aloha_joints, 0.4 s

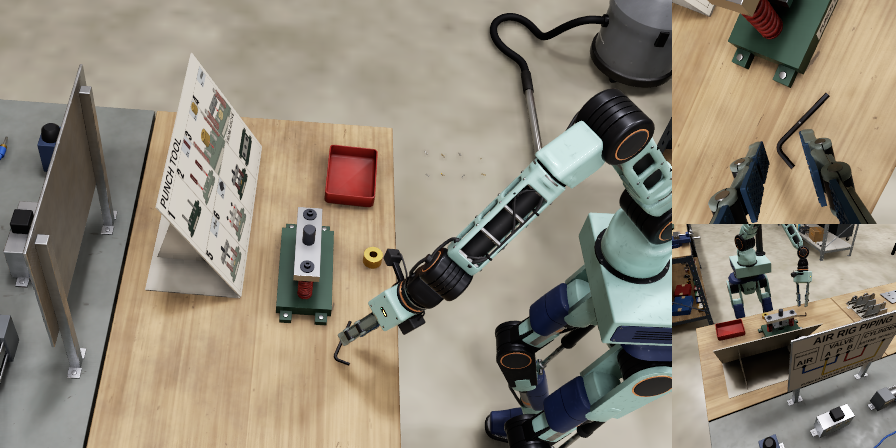R joints -25 32 3 105 -44 31 -64, 582 180 980, 44 -14 -89, -74 -62 -26, 34. Torso joints 397. Base. Camera 739 1086 2410, -6 -63 -77, -100 0 8
[-0.432, 0.555, 0.054, 1.834, -0.770, 0.535, -1.116, 0.25, 0.397, 0.000, 0.000, 0.000]

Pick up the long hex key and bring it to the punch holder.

[-0.296, 0.550, 0.107, 1.778, -0.452, 0.581, -0.940, 0.24, 0.397, 0.000, 0.000, 0.000]
